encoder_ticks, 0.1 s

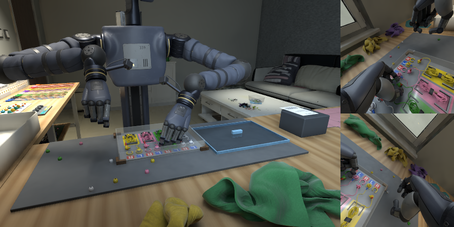R joints 72 50 -75 124 45 -85 71, 506 -162 105, 0 0 -100, 100 0 0, 11, tips 17 29 106, 17 66 108, 6 43 74, -10 40 66, -21 39 60. L joints 66 39 -82 106 60 -46 48, 505 10 27, -19 -33 -93, -87 50 0, 10, tips 15 -29 124, 15 -65 126, 6 -43 74, -10 -40 66, -21 -39 60. Torso joints 550. Base. Camera 1110 -147 324, -91 28 -30, 29 96 -2
2863,2614,1196,3461,2566,1078,2860,11,17,29,106,17,66,108,6,43,74,-10,40,66,-21,39,60,2797,2486,1110,3255,2736,1521,2596,10,15,-29,124,15,-65,126,6,-43,74,-10,-40,66,-21,-39,60,550,0,0,2048

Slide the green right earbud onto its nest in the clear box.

2863,2614,1196,3461,2565,1078,2860,11,17,29,106,17,65,108,6,43,75,-10,40,66,-21,39,60,2796,2487,1110,3255,2735,1521,2596,10,15,-29,124,15,-64,126,6,-43,74,-10,-40,66,-21,-40,59,550,0,0,2048
